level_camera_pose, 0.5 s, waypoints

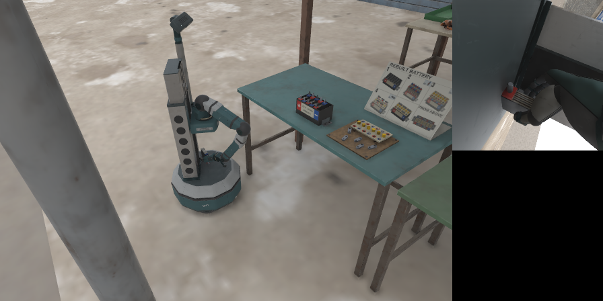R -300 1613 2026, -27 41 87, -96 0 -29, 45, tips 15 17 124, 21 77 125, 4 77 125. Base. Camera 1919, -5 61 79, 100 9 0
R425903756473541587404500471045t500500500i500500500m500500500 B500500500

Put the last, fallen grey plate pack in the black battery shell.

R425903757473541587404500471035t500505500i500495500m500495500
